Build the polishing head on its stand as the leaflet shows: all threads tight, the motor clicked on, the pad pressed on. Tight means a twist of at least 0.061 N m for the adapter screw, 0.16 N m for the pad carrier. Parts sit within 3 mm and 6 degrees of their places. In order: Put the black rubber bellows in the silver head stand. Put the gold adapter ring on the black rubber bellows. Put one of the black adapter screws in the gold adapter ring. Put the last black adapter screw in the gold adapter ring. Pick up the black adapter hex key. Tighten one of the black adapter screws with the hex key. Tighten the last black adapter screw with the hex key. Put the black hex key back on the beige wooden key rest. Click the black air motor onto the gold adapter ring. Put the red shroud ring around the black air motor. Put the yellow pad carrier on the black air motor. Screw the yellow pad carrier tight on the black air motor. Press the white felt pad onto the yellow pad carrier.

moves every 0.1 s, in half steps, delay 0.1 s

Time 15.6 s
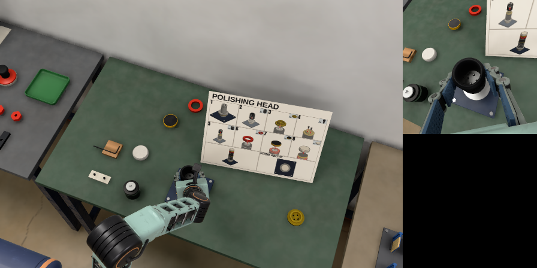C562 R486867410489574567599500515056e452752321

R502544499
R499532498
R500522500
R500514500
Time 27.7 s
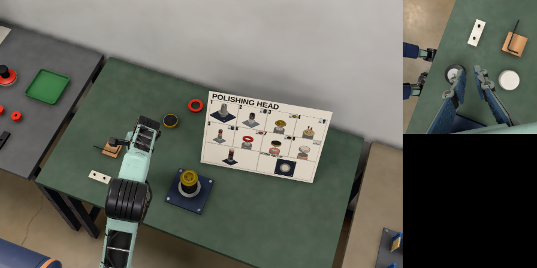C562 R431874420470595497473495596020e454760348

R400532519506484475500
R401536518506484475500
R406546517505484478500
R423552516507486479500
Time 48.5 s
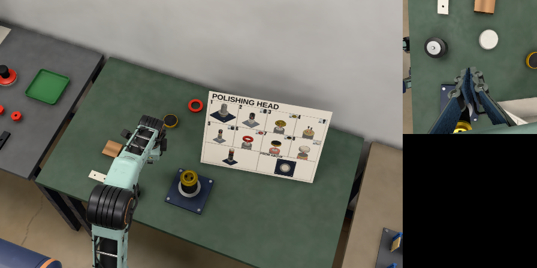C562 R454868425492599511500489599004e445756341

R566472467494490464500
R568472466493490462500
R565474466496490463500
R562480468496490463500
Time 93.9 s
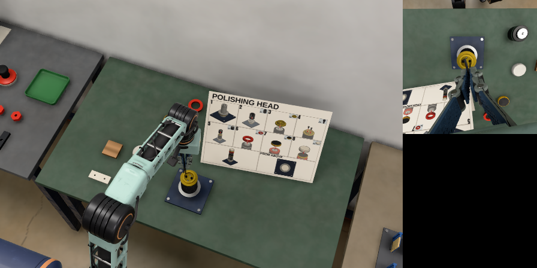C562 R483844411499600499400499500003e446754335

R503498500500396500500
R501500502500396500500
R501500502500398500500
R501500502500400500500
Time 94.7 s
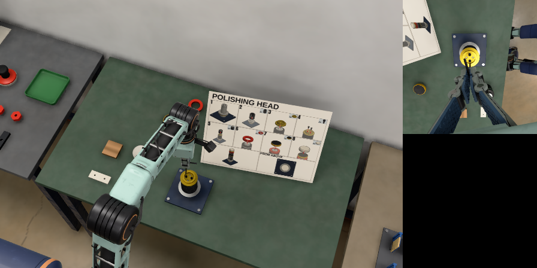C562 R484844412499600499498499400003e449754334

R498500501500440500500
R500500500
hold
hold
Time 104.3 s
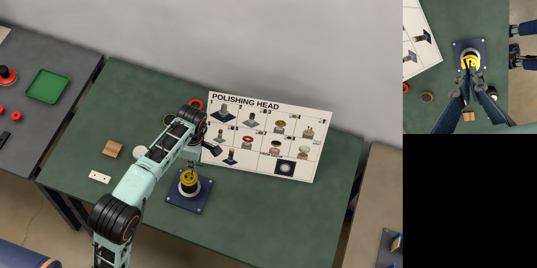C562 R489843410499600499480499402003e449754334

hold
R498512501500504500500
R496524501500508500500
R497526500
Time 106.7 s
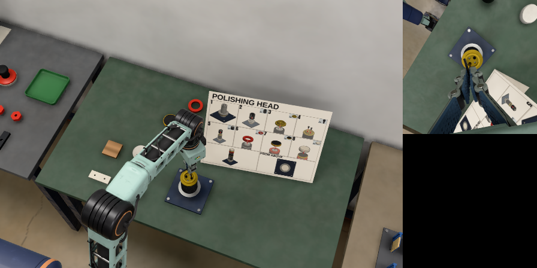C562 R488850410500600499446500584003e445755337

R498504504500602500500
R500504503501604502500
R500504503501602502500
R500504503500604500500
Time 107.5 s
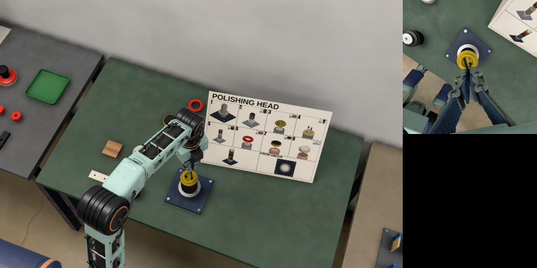C562 R488850411499600499588501547003e443755340

R501502502500594500500
R500492500500548500500
R498480501500498500500
R498470501500472500500
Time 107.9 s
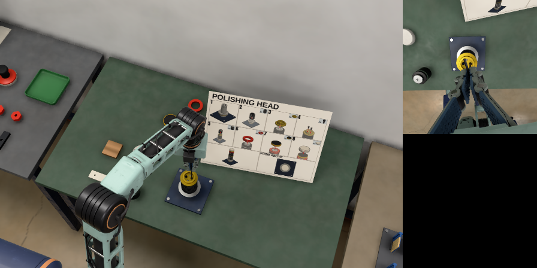C562 R488849411499600499599501488003e441756341

R500472500500460500500
R499484498500434500500
R497494497500410500500
R497500500500400500500
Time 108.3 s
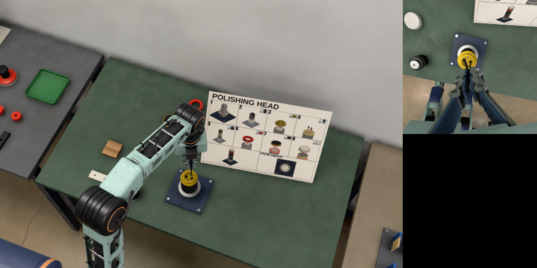C562 R488844411499600499598501522003e442755339

R497500500500400500500
R499500498501400502500
R497500497501396502500
R497500497500398500500
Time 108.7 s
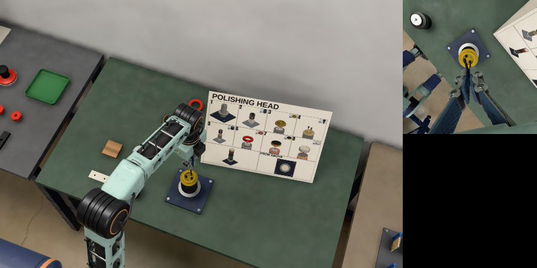C562 R487844411499600500555501584003e443755338

R499500498500398500500
R500500497498400501500
R502500496500398500500
R500500497500398500500
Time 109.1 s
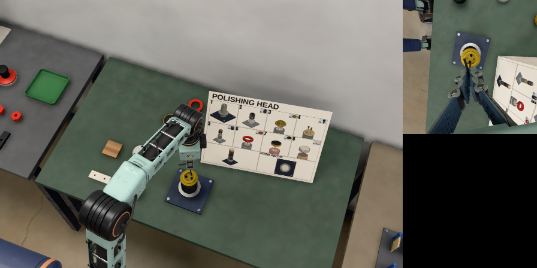C562 R487844410499600499480501598003e444754337

R500498497500398500500
R503498497500398500500
R503500497501398502500
R504500499500398503500
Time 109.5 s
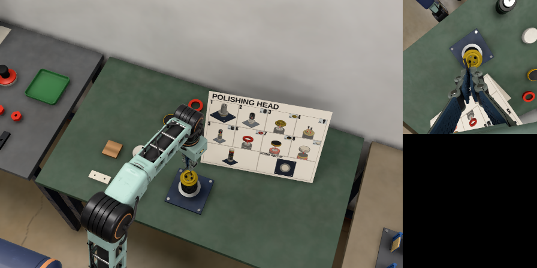C562 R488844409499600499417500556003e445754335

R503500500500398500500
R503500500500398500500
R503500500500398500500
R504500502500398500500
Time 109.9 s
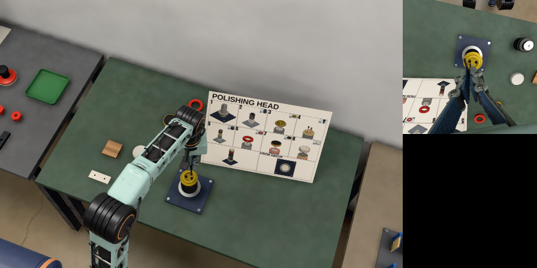C562 R488844409499600499402499481003e447754335

R503500500500398500500
R501500502500398500500
R501500504501398502500
R503500503501398502500
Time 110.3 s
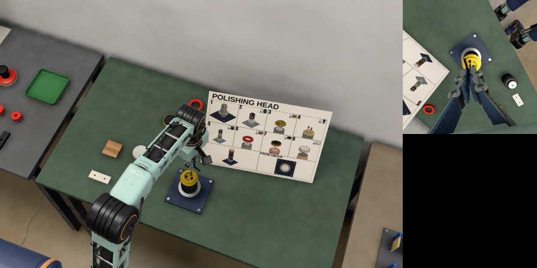C562 R489844409499600499436498423003e448754335

R501498502500398500500
R500498503502396499500
R498500504500404500500
R500500503500440500500
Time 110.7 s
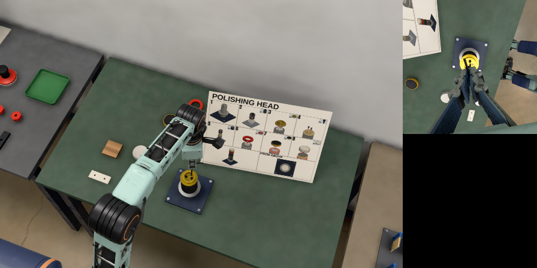C562 R489843410499600499518499402003e450754335

hold
hold
hold
R502512499
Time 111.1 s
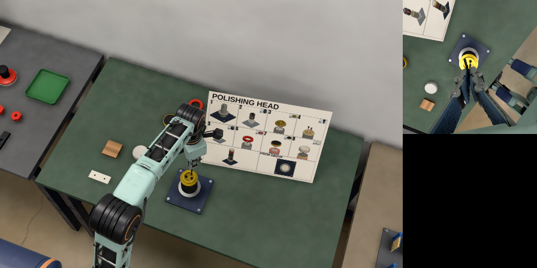C562 R489843411499600499544499410003e450755335

R502524499500502500500
R502524499
R500518500
R500512500
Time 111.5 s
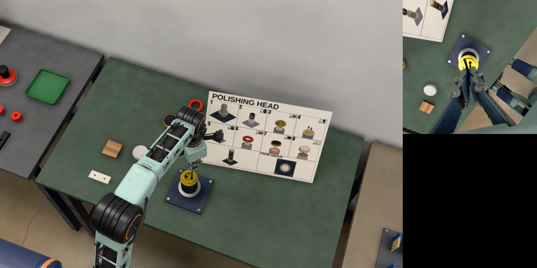C562 R489847410499600499543499410003e451755335

R500510500
R500508500
R500508500500508500500
R502506499500542500500
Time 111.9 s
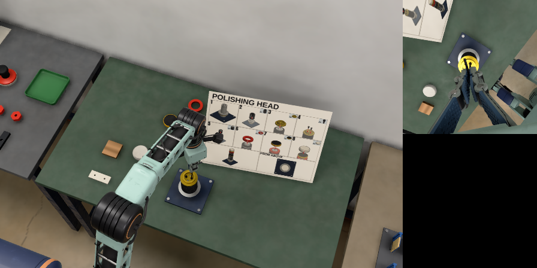C562 R489849410499600499543500410003e451755336

R500504497500580500500
R499504496500596500500
R499504496500602500500
R499504496500600500500
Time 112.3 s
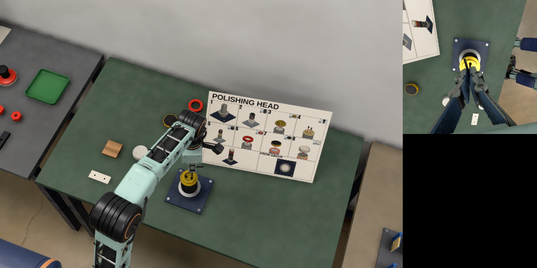C562 R489850410499600500494500400003e450755336

R497504497498600501500
R497504497498602501500
R496504498497600500500
R496504498499600498500
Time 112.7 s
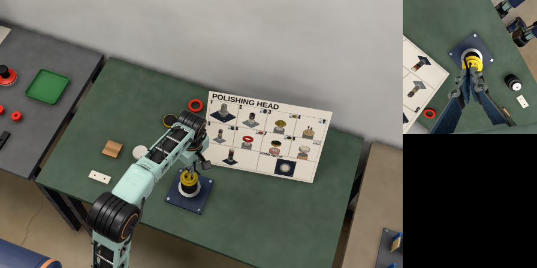C562 R489850409499600500427499432003e449755336

R496504498500600500500
R496504498500600500500e488500507
R496504501498600501500
R494504502498602501500
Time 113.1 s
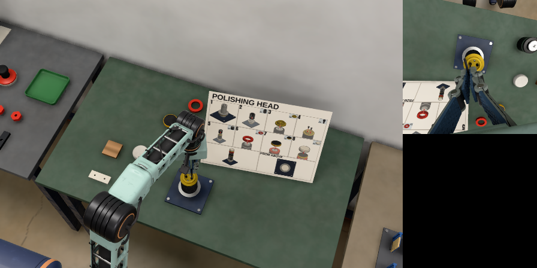C562 R488850409499600500400499491003e446754336

R496504501500600500500
R496504501500600500500
R497504503500600500500
R497504503500602500500
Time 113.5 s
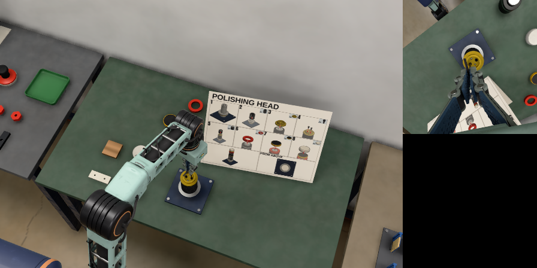C562 R488850409500600500428500569003e445754337

R498504504500602500500
R498504504500600500500
R498504504500600500500
R500504503500602500500
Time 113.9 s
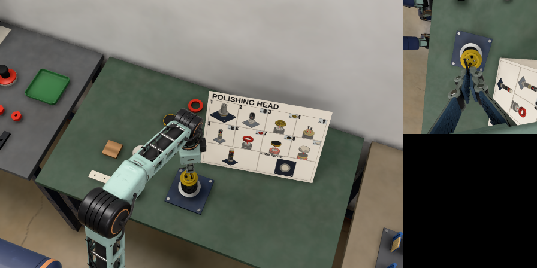C562 R487850410500600499496501600003e443755339

R501504504500600500500
R501504504500600500500
R503504503500600500500
R503504503500602500500
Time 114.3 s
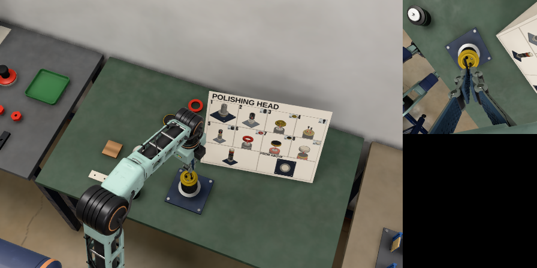C562 R487850411499600499566501575003e442755340

R503504503500600500500
R503504500500600500500
R503502500500592500500
R500492500500546500500
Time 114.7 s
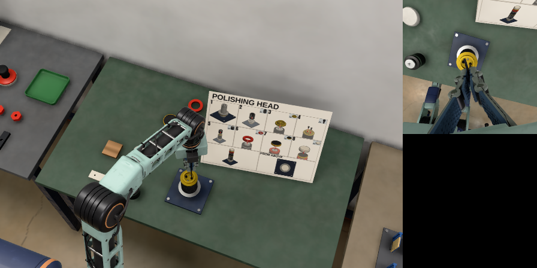C562 R488850411499600499600501509003e440756342

R498478501499496498500
R498470501500472500500
R497474500500460500500
R499484498500436500500
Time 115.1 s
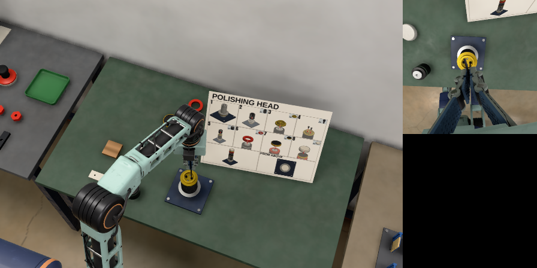C562 R488846411499600499600501498003e440756341

R497494500500412500500
R497500500500402503500
R497500497500398503500
R497500497501398502500
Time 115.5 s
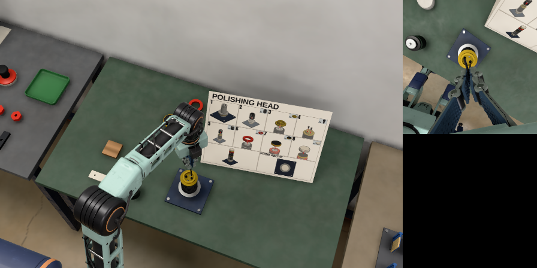C562 R488844411499600499583501556003e441755340

R497500497500400500500
R497500497500396500500
R499500496500396500500
R500500497501398502500
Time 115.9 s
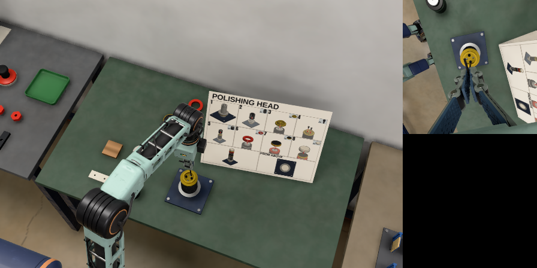C562 R487844410499600499519501598003e443754338

R500500497501400502500
R502500496500400500500
R502498496500398500500
R503498497500398500500
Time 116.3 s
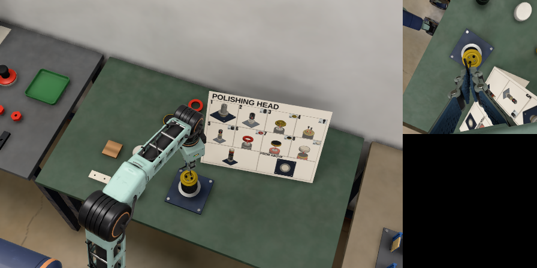C562 R487844409499600499445500583003e444754336

R504500499500398500500
R503500500500398500500
R503500500500400500500
R504500499500398500500
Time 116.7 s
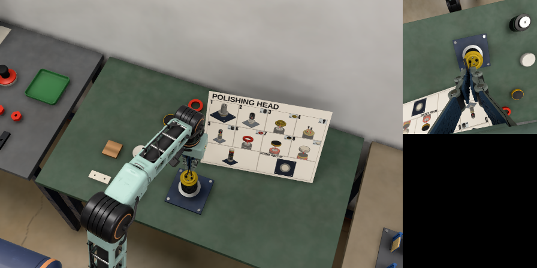C562 R488844409499600499402499520003e445754335

R504500499500396500500
R503500500500396500500
R503500503500398500500
R503500503500400500500
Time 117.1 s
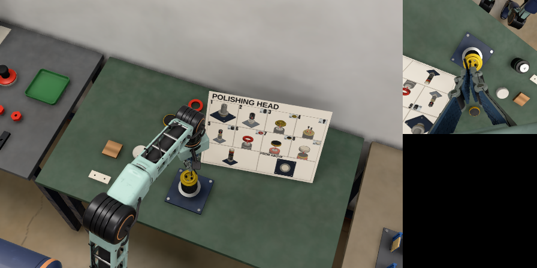C562 R489844409499600499417499444003e447754335

R503500503498398501500
R503500503501398502500
R503500503501396502500
R500498503500398500500
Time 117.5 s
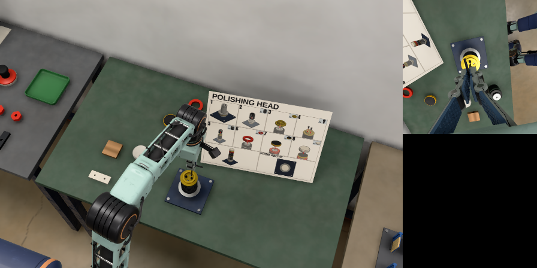C562 R489844410499600499480499402003e448754335

R498500504500406500500
R500500503500442500500
hold
hold
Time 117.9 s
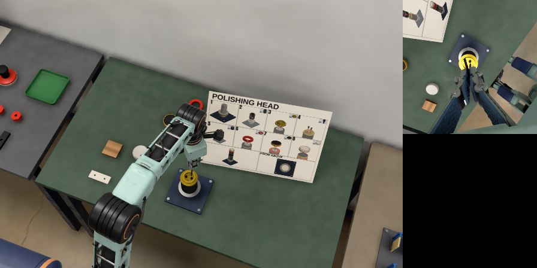C562 R489844410499600499543499410003e450755335

hold
R500512500
R500524500500498500500
R500524500
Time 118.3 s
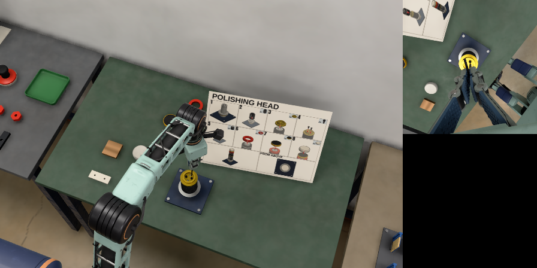C562 R489844410499600499543500410003e450755335

R500518500
R500512500
R500510500
R500508500
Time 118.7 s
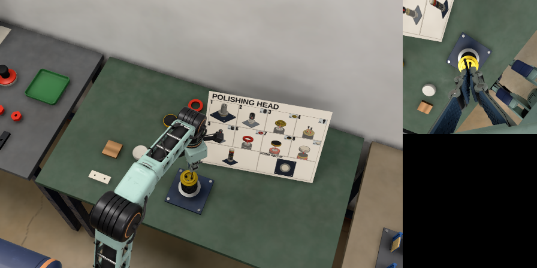C562 R489849410499600499544499410003e450755336

R500508500500508500500
R500504497500542500500
R500504497500580500500
R499504496500598500500
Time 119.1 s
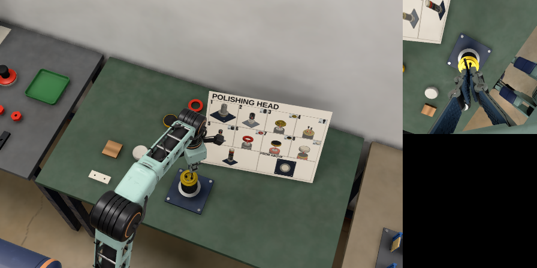C562 R489850410499600499532500405003e450755336

R499504496499602498500
R499504496499600498500
R497504497500600500500
R497504497500600500500
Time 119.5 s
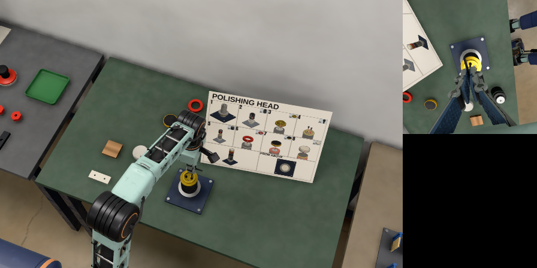C562 R489850410500600500458500409003e448755336

R497504497498600501500e488500507
R496504498498600501500
R496504498498602501500
R494504499500602500500
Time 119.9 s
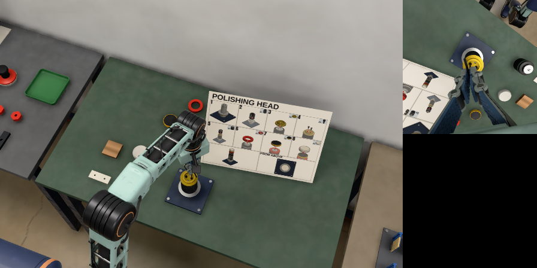C562 R489850409499600500407499463003e446754337

R494504499500602500500
R496504501498600501500
R496504501498600501500
R496504501498602501500
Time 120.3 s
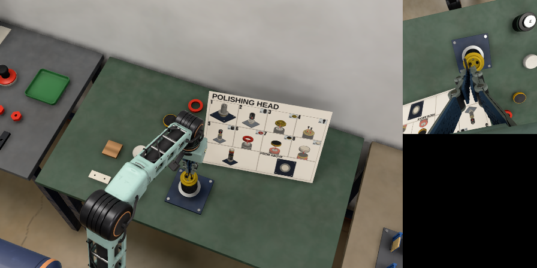C562 R488850409499600500407500537003e445754337

R496504501500602500500
R497504503500602500500
R497504503498602501500
R498504504498600501500
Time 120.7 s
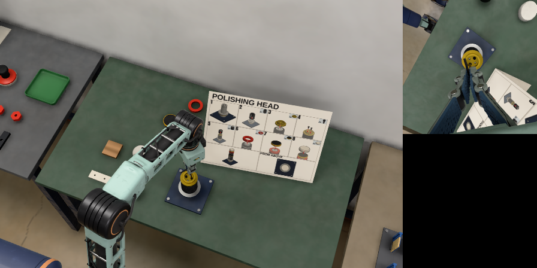C562 R487850409500600500459500591003e443755338

R498504504498600501500
R498504504500602500500
R500504503500602500500
R500504503500600500500
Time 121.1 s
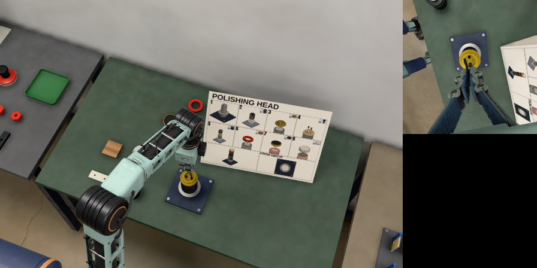C562 R487850410499600499533501594003e442755340

R503504503500600500500
R503504503500600500500
R503504503500602500500
R503504500500602500500e483506517
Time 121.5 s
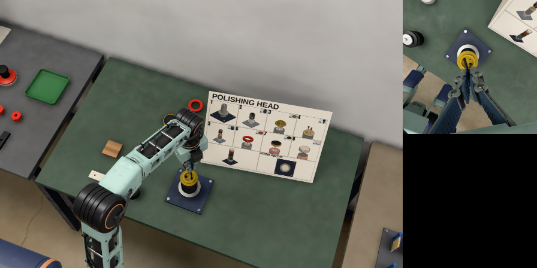C562 R488850411499600500589501546003e440756342

R503502500500594500500
R500492500497546500500
R498478501497496500500
R497470500500472500500
